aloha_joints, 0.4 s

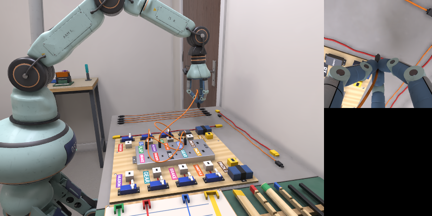R joints -1 37 73 -5 60 12, 592 -6 114, 2 -7 -100, 99 -15 3, 1, tips 0 -9 147, 8 3 147, -7 4 147. Torso joints 270. Base. Camera 302 -831 367, 15 94 -31, 98 -17 -4
[-0.017, 0.653, 1.281, -0.079, 1.050, 0.203, 0.01, 0.000, -0.009, 0.147, 0.008, 0.003, 0.147, -0.007, 0.004, 0.147, 0.270, 0.000, 0.000, 0.000]

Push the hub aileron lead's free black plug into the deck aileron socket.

[0.123, 0.464, 1.551, -0.037, 0.964, 0.121, 0.00, 0.000, -0.004, 0.144, 0.008, 0.000, 0.146, -0.006, 0.004, 0.147, 0.270, 0.000, 0.000, 0.000]
